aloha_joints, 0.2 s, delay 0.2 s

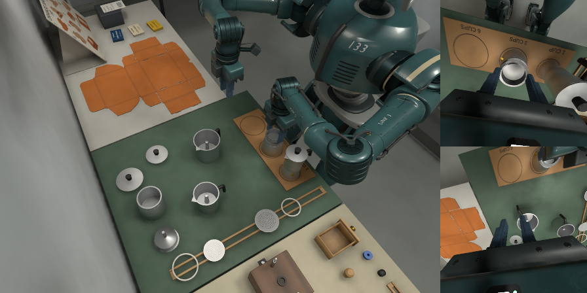R joints 90 39 -75 113 -85 103 -105, 399 -132 1024, 0 0 -100, 0 100 0, 26. L joints 91 15 -104 122 83 -77 107, 283 5 882, -1 -1 -100, 1 100 -1, 54. Torso joints 383. Base. Camera 750 447 1674, -28 -50 -82, -87 49 0
[1.580, 0.265, -1.820, 2.132, 1.450, -1.350, 1.868, 0.49, 1.564, 0.675, -1.316, 1.972, -1.475, 1.806, -1.836, 0.24, 0.383, 0.000, 0.000, 0.000]

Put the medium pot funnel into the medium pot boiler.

[1.567, 0.263, -1.832, 2.127, 1.434, -1.343, 1.868, 0.42, 1.564, 0.675, -1.316, 1.972, -1.475, 1.806, -1.836, 0.24, 0.383, 0.000, 0.000, 0.000]
